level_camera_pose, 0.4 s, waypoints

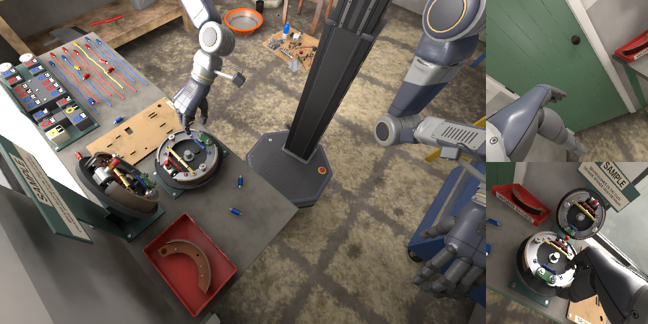R -127 540 416, -2 100 -3, -70 -4 -72, 26, tips 15 20 127, 14 77 128, 6 43 74, -10 40 66, -22 39 60. L 367 476 52, -17 96 -24, 56 29 77, 96, tips 15 12 123, 21 -106 124, 4 -106 125, -13 -107 122, -28 -104 102. Base. Camera 640, 2 88 48, 100 -2 0
R468635354498600497430496428026t500500500i500500500m500500500r500500500l500500500 L592619263483596476556529577096t500500500i500500500m500500500r500500500l500500500 B500500500

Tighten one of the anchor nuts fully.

R468635354499600498430498428071t501469497i501529496m500500499
